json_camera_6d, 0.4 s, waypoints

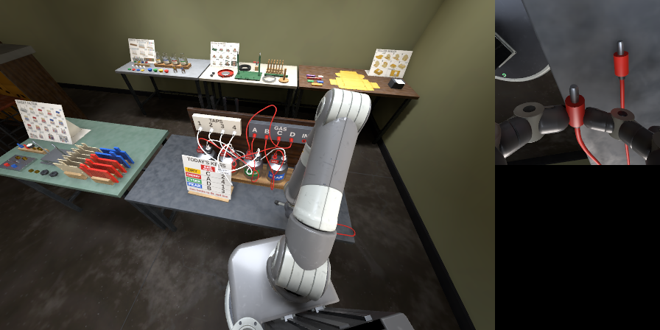R 259 307 911, 20 69 70, 48 -69 55, 12, tips 0 -20 157, 30 98 175, 0 15 160, -30 94 176. Base. Camera 1728, 0 -64 -77
{"arm": {"position": [0.259, 0.307, 0.911], "rotation": [-0.854, -0.226, 0.468, 0.481, -0.686, 0.546], "gripper": 0.012, "thumb": [0.000, -0.020, 0.157], "index": [0.030, 0.098, 0.175], "middle": [0.000, 0.015, 0.160], "ring": [-0.030, 0.094, 0.176]}, "base": [0.000, 0.000, 0.000]}

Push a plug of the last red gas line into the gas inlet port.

{"arm": {"position": [0.263, 0.277, 0.898], "rotation": [-0.711, -0.562, 0.423, 0.703, -0.571, 0.424], "gripper": 0.000, "thumb": [0.000, -0.010, 0.152], "index": [0.030, 0.095, 0.177], "middle": [0.000, -0.002, 0.150], "ring": [-0.030, 0.094, 0.176]}, "base": [0.000, 0.000, 0.000]}
